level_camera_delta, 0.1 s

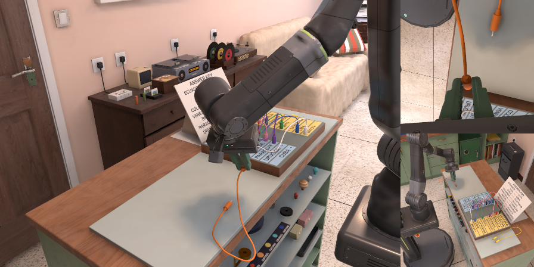R 90 429 723, 30 89 34, -92 17 35, 12. Base. Camera 562, -2 43 90, 100 4 0

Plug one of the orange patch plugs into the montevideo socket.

R489473536466503499489
